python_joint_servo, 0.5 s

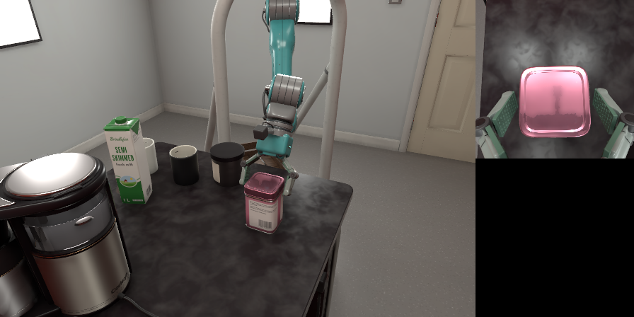R joints 22 39 87 -12 -95 17, 1000 -341 96, 40 -39 -83, -70 -72 0, 96. Camera 1601 -570 535, -84 24 -48, 29 96 -4
arm.servo_j([0.392, 0.688, 1.526, -0.209, -1.655, 0.304])
arm.gripper.move(0.096)

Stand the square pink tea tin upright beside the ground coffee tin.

arm.servo_j([0.392, 0.686, 1.525, -0.209, -1.652, 0.305])
arm.gripper.move(0.076)
